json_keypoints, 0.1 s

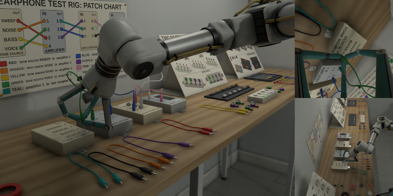R 697 -187 48, 59 -1 -81, 81 -1 59, 11, tips 0 -16 165, 9 4 166, -9 4 166. Base. Camera 67 282 318, 62 -75 -25, -77 -64 0
{"arm": {"points": [626.6, -186.1, 145.4, 684.5, -187.1, 39.2, 709.3, -187.3, 57.2], "thumb": [0.0, -15.8, 164.8], "index": [8.8, 4.2, 165.5], "middle": [-8.5, 4.2, 165.8]}, "base": [0.0, 0.0, 0.000]}

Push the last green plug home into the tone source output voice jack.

{"arm": {"points": [629.9, -187.8, 141.6, 692.6, -188.2, 38.8, 709.2, -188.4, 50.9], "thumb": [0.0, -7.0, 159.9], "index": [-1.2, -0.9, 160.4], "middle": [1.9, -1.5, 159.9]}, "base": [0.0, -0.1, 0.000]}
